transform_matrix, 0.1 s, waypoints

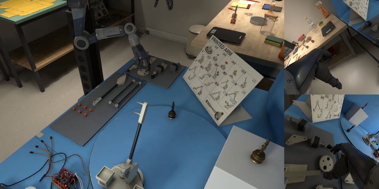R 425 -100 54, 0 1 -100, 88 -47 0, 76, tips 15 1 125, 24 92 125, 6 92 126, -10 40 66, -21 39 59. L 316 393 252, 0 0 -100, -100 0 0, 96, tips 15 12 123, 21 -106 124, 4 -106 125, -13 -107 122, -28 -104 102. Base. Camera 988 -1123 816, -37 67 -65, 88 48 -1
right matrix: 0.467 0.884 0.002 0.425 0.884 -0.467 0.006 -0.100 0.007 -0.001 -1.000 0.054; gripper: 0.076; thumb: 0.015 0.001 0.125; index: 0.024 0.092 0.125; middle: 0.006 0.092 0.126; ring: -0.010 0.040 0.066; little: -0.021 0.039 0.059
left matrix: 0.000 -1.000 0.002 0.316 -1.000 0.000 0.002 0.393 -0.002 -0.002 -1.000 0.252; gripper: 0.096; thumb: 0.015 0.012 0.123; index: 0.021 -0.106 0.124; middle: 0.004 -0.106 0.125; ring: -0.013 -0.107 0.122; little: -0.028 -0.104 0.102
base: 0.000 0.000 0.000

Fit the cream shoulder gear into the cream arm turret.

right matrix: 0.465 0.886 0.003 0.424 0.885 -0.465 0.008 -0.102 0.009 -0.001 -1.000 0.041; thumb: 0.015 0.001 0.124; little: -0.021 0.039 0.060
left matrix: -0.001 -1.000 -0.002 0.316 -1.000 0.001 0.001 0.394 -0.001 0.002 -1.000 0.251
